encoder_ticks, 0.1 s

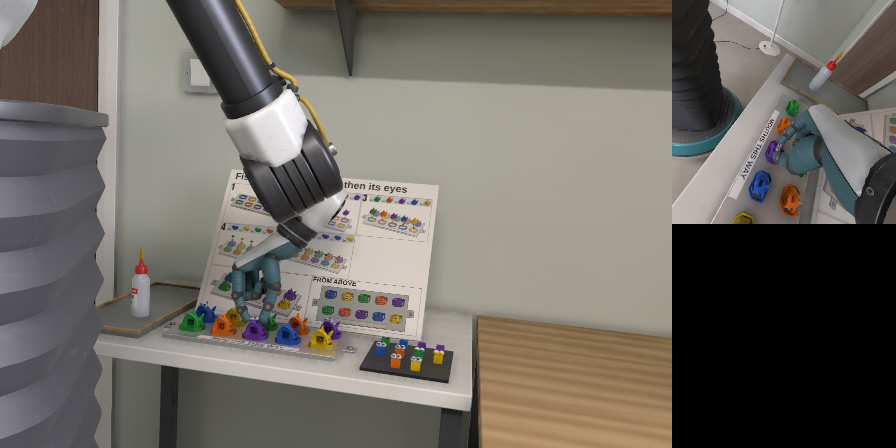R joints 8 32 81 65 -90 -67, 360 -353 46, -23 0 -97, 39 92 -9, 5, tips 15 32 125, 15 60 126, 7 44 71, -10 40 63, -22 39 57. Torso joints 461. Base. Camera -623 -263 336, 97 -21 -13, -21 -98 6
2142,2416,2968,2793,1022,1287,5,15,32,125,15,60,126,7,44,71,-10,40,63,-22,39,57,461,0,0,2048

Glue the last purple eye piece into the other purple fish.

2079,2455,3021,2858,1113,1256,0,15,35,124,16,58,125,7,44,71,-10,40,63,-21,39,57,461,0,0,2048
